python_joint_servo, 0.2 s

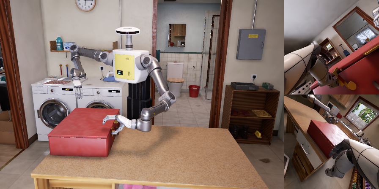R joints 30 101 -73 145 31 -13 32, 395 -283 188, 7 11 -99, 57 81 14, 44, tips 14 21 134, 25 81 135, 6 81 135, -11 82 132. L joints 24 45 -10 70 138 -60 -89, 683 313 153, 42 -71 -57, -29 49 -82, 75, tips 11 -5 134, 25 -97 135, 6 -97 135, -12 -97 132. Torso joints 806. Base. Camera 1660 1205 729, -80 -53 -27, -55 83 1
right.servo_j([0.515, 1.756, -1.274, 2.522, 0.537, -0.222, 0.567])
right.gripper.move(0.044)
right.move_thumb(0.014, 0.021, 0.134)
right.move_index(0.025, 0.081, 0.135)
right.move_middle(0.006, 0.081, 0.135)
right.move_ring(-0.011, 0.082, 0.132)
left.servo_j([0.415, 0.784, -0.171, 1.218, 2.407, -1.049, -1.561])
left.gripper.move(0.075)
left.move_thumb(0.011, -0.005, 0.134)
left.move_index(0.025, -0.097, 0.135)
left.move_middle(0.006, -0.097, 0.135)
left.move_ring(-0.012, -0.097, 0.132)
torso.move(0.806)
base.move(0.000, 0.000, 0.000)

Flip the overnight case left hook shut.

right.servo_j([0.513, 1.757, -1.273, 2.522, 0.535, -0.221, 0.568])
right.move_index(0.025, 0.080, 0.135)
left.servo_j([0.403, 0.792, -0.172, 1.246, 2.409, -1.032, -1.549])
left.gripper.move(0.073)
left.move_thumb(0.012, -0.007, 0.134)
